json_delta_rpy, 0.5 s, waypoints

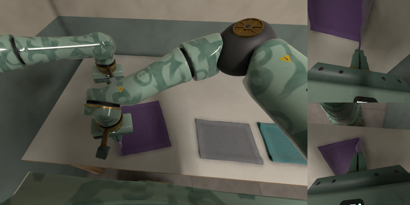R 274 146 952, -2 7 -100, -29 95 7, 3. L 486 219 955, -3 7 -100, -31 95 8, 2. Base. Head 5 55. Camera 126 7 1399, 57 5 -82, 9 -100 0

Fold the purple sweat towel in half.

{"right": {"position": {"x": 18.3, "y": -70.4, "z": -19.7}, "rotation": {"roll": 3.1, "pitch": 1.1, "yaw": -0.3}, "grip": 0.01}, "left": {"position": {"x": 19.5, "y": -70.3, "z": -20.0}, "rotation": {"roll": 3.4, "pitch": 0.6, "yaw": -0.1}, "grip": 0.00}}
